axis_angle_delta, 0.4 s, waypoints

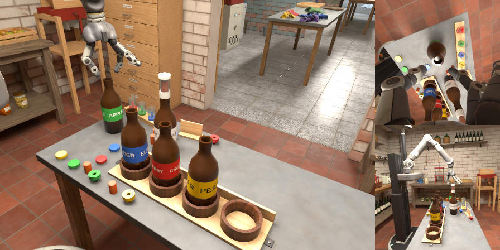R 562 140 266, 5 -3 -100, 94 -32 6, 52, tips 0 -39 176, 30 125 157, 0 37 178, -30 119 162. Camera -15 -685 612, 68 51 -52, 61 -79 3

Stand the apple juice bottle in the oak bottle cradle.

position: 0.6 1.1 -0.8; rotation: 0.12 -0.16 0.98 0.6; gripper: 5.2; thumb: 0.0 0.0 0.0; index: 0.0 0.0 0.0; middle: 0.0 0.0 0.0; ring: 0.0 0.6 -0.5
